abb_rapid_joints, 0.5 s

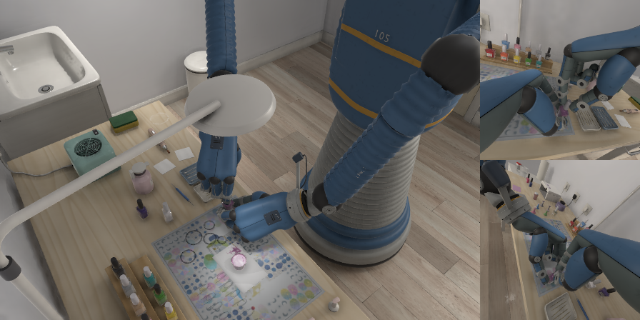R joints 101 12 49 79 91 20 -152, 772 35 81, 0 0 -100, 70 71 0, 0, tips 26 57 198, 30 92 200, 11 72 101, -18 69 90. L joints 100 11 15 86 -51 38 63, 773 49 26, 5 -77 -64, -100 -7 0, 11, tips 26 -48 197, 29 -97 200, 11 -72 101, -19 -69 90. Torso joints 280. Camera 1138 621 932, -40 -57 -72, -81 59 -1
T_ROB_R: MoveAbsJ [101.1,12.0,49.4,78.8,90.8,20.3,-152.2], vmax, fine, tool0;
T_ROB_R: g_MoveTo 0.0;
T_ROB_R: Set_thumb [26.3,57.2,198.0];
T_ROB_R: Set_index [29.8,91.7,200.5];
T_ROB_R: Set_middle [11.1,71.9,101.2];
T_ROB_R: Set_ring [-18.4,68.6,89.9];
T_ROB_L: MoveAbsJ [99.6,10.8,15.4,86.2,-51.4,38.3,62.8], vmax, fine, tool0;
T_ROB_L: g_MoveTo 10.8;
T_ROB_L: Set_thumb [26.2,-47.9,197.1];
T_ROB_L: Set_index [29.0,-97.3,199.5];
T_ROB_L: Set_middle [11.4,-71.8,101.4];
T_ROB_L: Set_ring [-18.6,-68.7,90.1];
Set_torso [280.3];

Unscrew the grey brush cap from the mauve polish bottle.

T_ROB_R: MoveAbsJ [101.1,12.0,49.4,78.8,90.8,20.3,-152.0], vmax, fine, tool0;
T_ROB_R: g_MoveTo 4.3;
T_ROB_R: Set_thumb [26.0,52.8,198.1];
T_ROB_R: Set_index [29.6,95.7,200.6];
T_ROB_R: Set_middle [11.1,71.9,101.0];
T_ROB_R: Set_ring [-18.3,68.6,89.9];
T_ROB_L: g_MoveTo 0.0;
T_ROB_L: Set_thumb [27.8,-60.1,194.1];
T_ROB_L: Set_index [30.8,-85.3,196.0];
T_ROB_L: Set_middle [11.3,-71.4,102.1];
T_ROB_L: Set_ring [-18.5,-68.7,90.0];
